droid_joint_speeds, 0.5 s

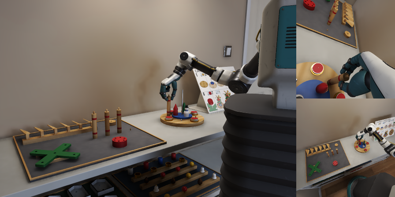R joints 26 42 90 63 -86 -33, 510 -412 946, -2 -1 -100, 79 61 -3, 14, tips 15 33 124, 24 62 125, 7 61 125, -10 40 64, -21 39 58. Torso joints 377. Base. Camera 68 797 1205, 42 -89 -20, -91 -43 0

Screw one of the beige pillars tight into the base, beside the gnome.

[0.10, -0.02, -0.13, 0.09, -0.12, -0.27, 1.00, 0.001, 0.007, -0.004, -0.001, -0.003, 0.000, 0.000, -0.006, -0.004, 0.000, 0.000, -0.005, 0.001, 0.000, -0.006, 0.000, 0.000, 0.000, 0.000]
